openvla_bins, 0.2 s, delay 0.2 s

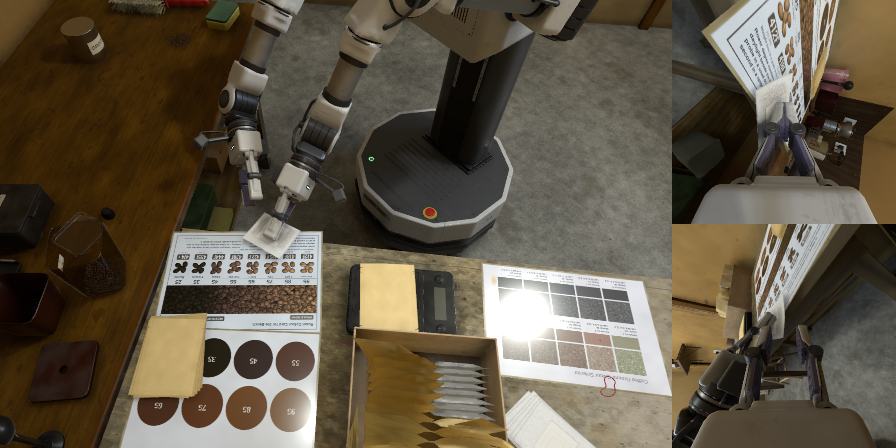R -174 -57 950, 18 95 -25, -47 31 82, 32. L -126 16 909, -43 90 -5, -22 -16 -96, 0. Camera 787, 0 -55 -84

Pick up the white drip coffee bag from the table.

133 129 131 129 151 113 84 128 128 128 128 128 128 0
